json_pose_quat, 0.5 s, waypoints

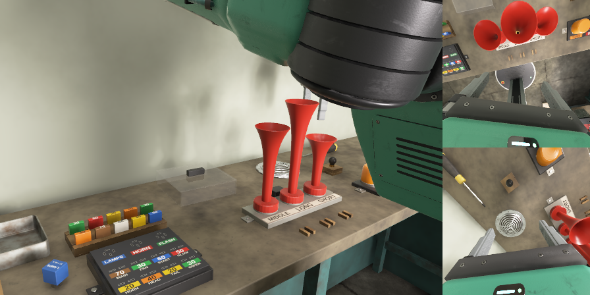R 606 -320 201, 1 0 -100, -92 39 -1, 93. L 367 -93 335, 1 0 -100, -37 -93 -1, 110. Base. Camera -103 508 412, 78 -55 -30, -56 -83 4
{"right": {"position": [0.606, -0.320, 0.201], "rotation": [0.003, -0.554, 0.832, -0.002], "gripper": 0.093}, "left": {"position": [0.367, -0.093, 0.335], "rotation": [0.003, -0.982, 0.189, -0.006], "gripper": 0.110}, "base": [0.000, 0.000, 0.000]}

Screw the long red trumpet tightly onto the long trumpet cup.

{"left": {"position": [0.364, -0.092, 0.334], "rotation": [0.003, -0.982, 0.190, -0.004]}}
